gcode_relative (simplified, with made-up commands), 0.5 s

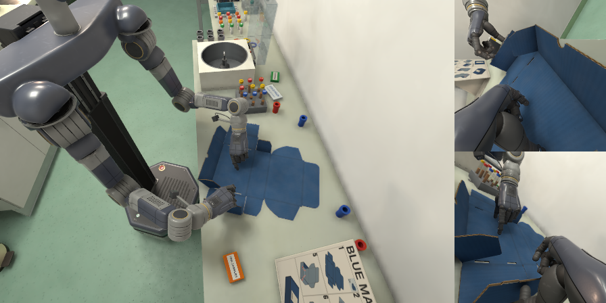R 515 -177 69, 21 31 -93, 51 77 38, 29, tips 17 16 107, 16 76 108, 6 44 74, -10 40 66, -21 39 60. L 512 47 16, 23 1 -97, -4 100 0, 53, tips 11 -1 125, 13 -95 126, 6 -44 73, -10 -40 65, -22 -40 59. Base. Camera 604 -476 838, -15 55 -82, 97 26 0

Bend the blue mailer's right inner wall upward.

T1 G91 G1 X-4.4 Y-7.9 Z-6.0 A-5.3 B2.4 C9.2 S25.0
T1 M100 (thumb) -1.0 0.0 0.2
T1 M100 (index) 1.5 -9.1 -0.2
T2 G91 G1 X0.3 Y0.0 Z-0.2 A0.0 B0.0 C0.0 S59.5
